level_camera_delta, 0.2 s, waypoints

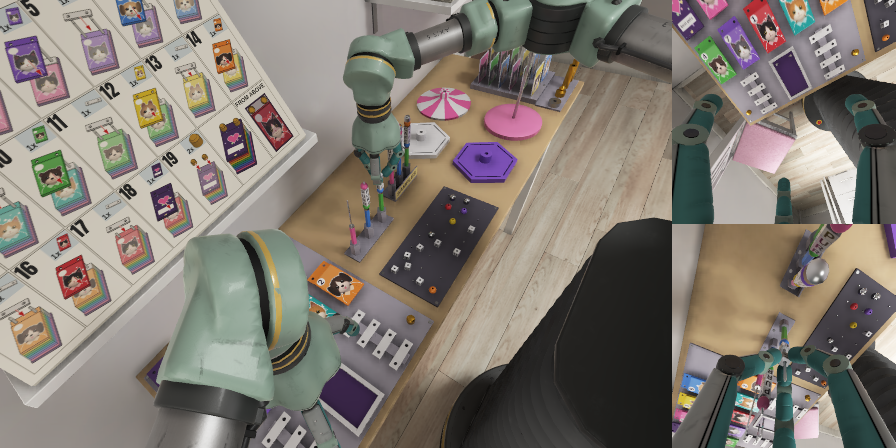R 15 544 546, 1 100 0, 78 -1 -63, 10, tips 0 -12 146, 12 7 146, -11 7 146. L -91 442 109, 0 100 0, 60 0 80, 142, tips 0 82 147, 71 -41 147, -71 -41 147. Camera 699, -11 79 61, 99 14 0

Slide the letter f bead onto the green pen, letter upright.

R500515500500500500490t500503499i492497496m507497497 L500500500500500500500
